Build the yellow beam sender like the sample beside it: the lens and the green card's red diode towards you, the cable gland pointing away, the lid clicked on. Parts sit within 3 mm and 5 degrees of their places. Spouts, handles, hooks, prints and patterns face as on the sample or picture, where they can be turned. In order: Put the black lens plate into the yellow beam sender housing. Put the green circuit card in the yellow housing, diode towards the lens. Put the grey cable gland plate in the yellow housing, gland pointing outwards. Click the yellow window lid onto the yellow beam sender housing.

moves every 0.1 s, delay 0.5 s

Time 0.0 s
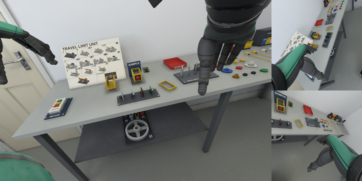C534 R534540311499600500551500586096t515488623i521606624m504606625r487607622l472604602e587509237 L423524318500600501449501414096t515512623i521394624m504394625r487393622l472396602e374542263 E532521

hold
B502501503
B506503510
B511505520
B517508529
B523510538
B528513547
B531515554
B534517560
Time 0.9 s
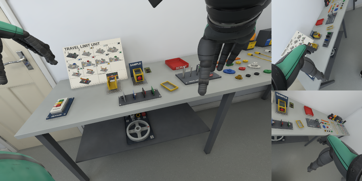C534 R534540311499600501551500586096t515488623i521606624m504606625r487607622l472604602e587509236 L423524318500600501449501414096t515512623i521394624m504394625r487393622l472396602e374542264 E532521

B537519565
L499500500 B539520568
B539520569
B539520569
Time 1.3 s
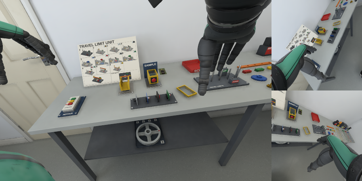C534 R534540311499600500551500586096t515488623i521606624m504606625r487607622l472604602e587509233 L423524318500600501449501414096t515512623i521394624m504394625r487393622l472396602e375542264 E532521

B539520569
B538519566
B535517561
R500499499 B532516556
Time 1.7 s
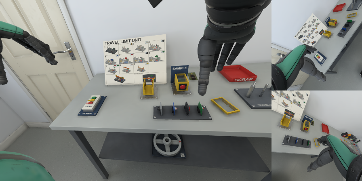C534 R534540311499600500551500586096t515488623i521606624m504606625r487607622l472604602e588509232 L423524318500600501449501414096t515512623i521394624m504394625r487393622l472396602e375542263 E532521

B528514550
B524511542
B519508532
B513506523
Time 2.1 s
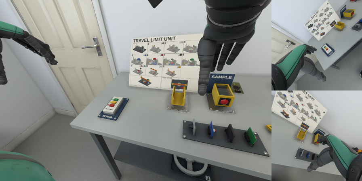C534 R534540311499600500551500586096t515488623i521606624m504606625r487607622l472604602e588509233 L423524317500600501449501414096t515512623i521394624m504394625r487393622l472396602e375542263 E532522

B507504513
hold
hold
hold
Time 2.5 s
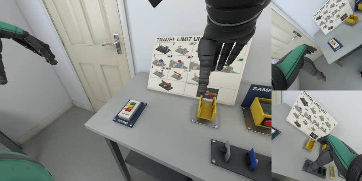C534 R534540311499600500551500586096t515488623i521606624m504606625r487607622l472604602e587509237 L423524317500600500449500414096t515512623i521394624m504394625r487393622l472396602e374542263 E532522

hold
hold
hold
hold
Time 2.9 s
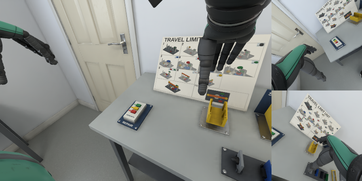C534 R534540311499600500551500586096t515488623i521606624m504606625r487607622l472604602e587509237 L423524317500600500449501414096t515512623i521394624m504394625r487393622l472396602e374542263 E532522

hold
E495501
E476503
E445507
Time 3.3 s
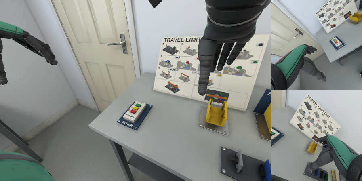C534 R534540311499600500551500586096t515488623i521606624m504606625r487607622l472604602e587509237 L423524318500600501449501414096t515512623i521394624m504394625r487393622l472396602e374542263 E532521

E411512
E383515
E368517
E368517
E383516
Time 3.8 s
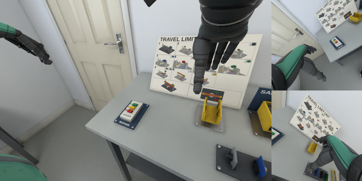C535 R529539313499600500547500588096t515488623i521606624m504606625r487607622l472604602e586509242 L418523314500600501454501411096t515512623i521394624m504394625r487393622l472396602e372542257 E529522

E411512
E447507
hold
hold
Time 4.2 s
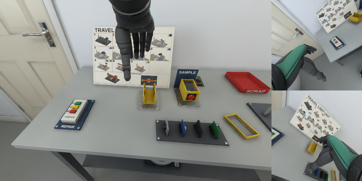C540 R486538318499600500501500600096t515488623i521606624m504606625r487607622l472604602e569507281 L387522268500600501499501400096t515512623i521394624m504394625r487393622l472396602e372540197 E501526

hold
hold
hold
hold
